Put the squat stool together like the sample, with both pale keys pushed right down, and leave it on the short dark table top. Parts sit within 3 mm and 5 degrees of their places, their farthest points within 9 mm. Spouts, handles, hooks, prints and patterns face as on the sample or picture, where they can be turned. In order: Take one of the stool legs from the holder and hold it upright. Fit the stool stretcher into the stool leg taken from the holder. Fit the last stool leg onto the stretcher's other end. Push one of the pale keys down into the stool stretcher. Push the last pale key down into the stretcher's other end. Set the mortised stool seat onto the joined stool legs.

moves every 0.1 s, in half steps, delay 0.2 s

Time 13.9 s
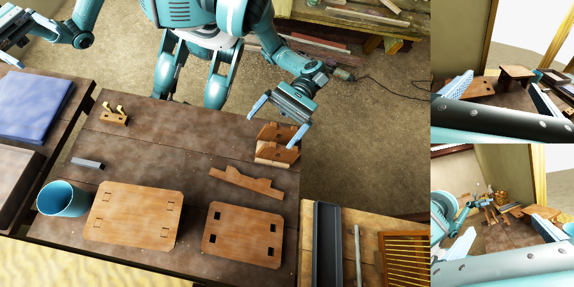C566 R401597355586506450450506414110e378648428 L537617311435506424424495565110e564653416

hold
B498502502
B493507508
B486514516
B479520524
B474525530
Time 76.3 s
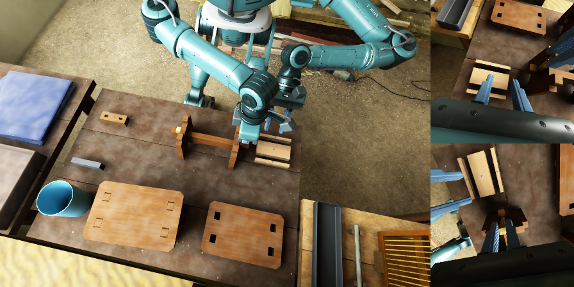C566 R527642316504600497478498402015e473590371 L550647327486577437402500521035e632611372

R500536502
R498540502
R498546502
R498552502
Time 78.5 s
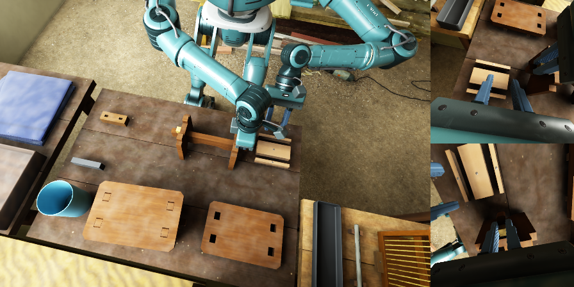C566 R527654317504600496478497402015e472596372 L550647327486576437402500521035e632611372

R500502500500500500512
R500500500
hold
hold
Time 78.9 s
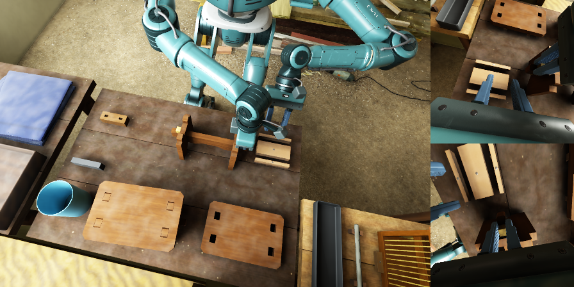C566 R527654317504600496478497402015e471596372 L550647327486577437402500521035e632611372

hold
hold
R502500500
R504494501
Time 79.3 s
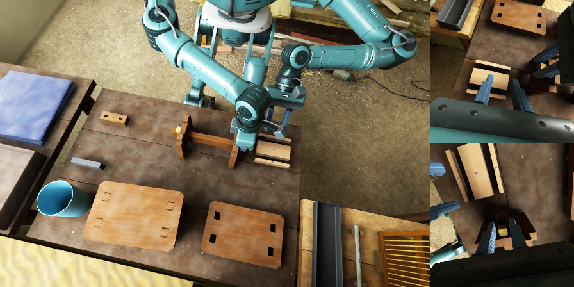C566 R527654317504600496478497402027e472596372 L550647327486577437402500521035e632611372

R506486499
R511470498
R513454497498504500500
R508444494495510497500
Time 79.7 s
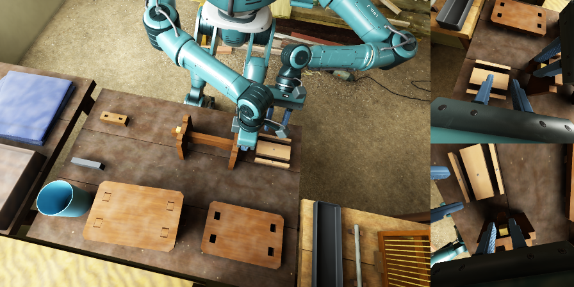C566 R528651316504600496478497402027e473594372 L550647327486577437402500521035e632611372

R500442490491516494473
R491456486489522493500
R484474482487524493500
R479490477486528491500
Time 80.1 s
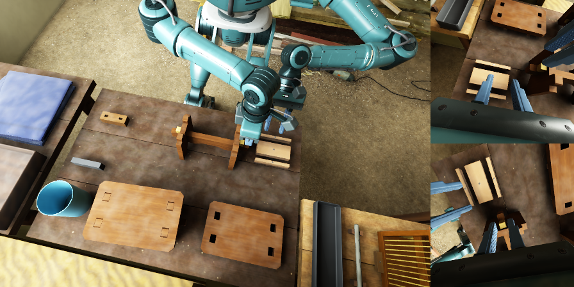C566 R529639314507599490467493406013e470588371 L550647327486577437402500521035e632611372

R475498474486530491500
R473502473486530491500
R475502474484530490500 L500500500
R473504473484530490500
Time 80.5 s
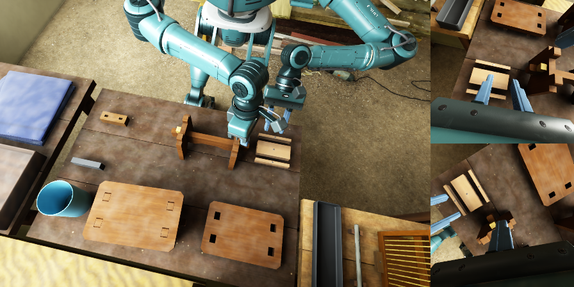C566 R523638309510597477447486416000e462588371 L550648327486577437402500521035e632611372

R473504473486530491500
R473502473486530491500
R473502473484530490500
R471502473484530490500 L500502492
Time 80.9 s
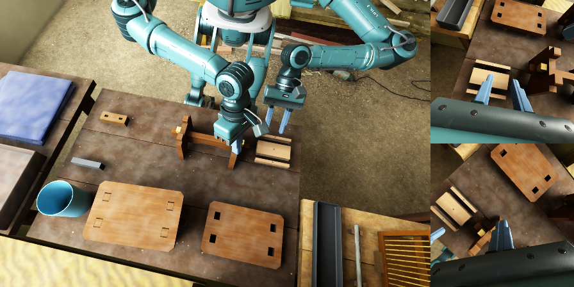C566 R518638303510593464428481433000e455589372 L550647327486577437402500521035e632611372

R471502473486530491500 L502504480500500500465
R473504473486530491500 L506506456
R471506473484530490500 L509510434
R471512475484530490500 L509514414498500500500
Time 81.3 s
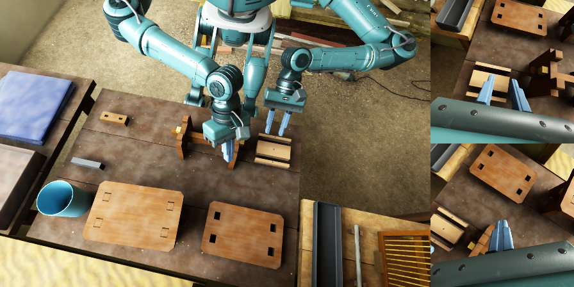C566 R511639298507587451414481453000e450591373 L551648322486577437402500521021e632611372

R471518475484530490500 L509514404e483498484
R471524475486530491500 L511514398498500500500e478496479
R473526475486530491500 L513514398
R471530475484532490500 L513514398498500500500
